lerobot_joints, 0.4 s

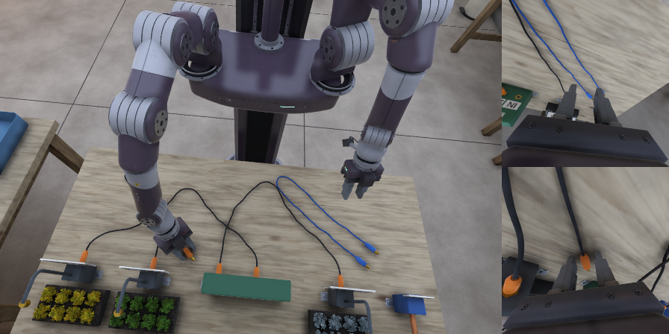R joints 9 64 36 63 -101 -20 46, 523 -188 17, 27 29 -92, -76 66 -1, 34. L joints 28 -17 91 92 -48 -8 33, 323 302 158, 33 6 -94, -20 98 -1, 34. Torso joints 887. Base. Camera 646 -4 891, -45 -1 -89, -10 99 4
{"right_j1.pos": 9.1, "right_j2.pos": 63.7, "right_j3.pos": 35.9, "right_j4.pos": 62.8, "right_j5.pos": -101.3, "right_j6.pos": -19.8, "right_j7.pos": 46.1, "right_grip.pos": 37, "left_j1.pos": 27.9, "left_j2.pos": -17.5, "left_j3.pos": 91.2, "left_j4.pos": 92.4, "left_j5.pos": -48.5, "left_j6.pos": -7.8, "left_j7.pos": 33.1, "left_grip.pos": 36, "t1.pos": 887.3, "forward.pos": 0.0, "left.pos": 0.0, "turn_left.pos": 0.0}

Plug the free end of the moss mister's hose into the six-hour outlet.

{"right_j1.pos": 9.1, "right_j2.pos": 64.4, "right_j3.pos": 35.3, "right_j4.pos": 62.7, "right_j5.pos": -101.9, "right_j6.pos": -19.8, "right_j7.pos": 46.6, "right_grip.pos": 4, "left_j1.pos": 27.7, "left_j2.pos": -17.2, "left_j3.pos": 91.1, "left_j4.pos": 92.3, "left_j5.pos": -48.4, "left_j6.pos": -7.7, "left_j7.pos": 33.2, "left_grip.pos": 36, "t1.pos": 886.9, "forward.pos": 0.0, "left.pos": 0.0, "turn_left.pos": 0.0}
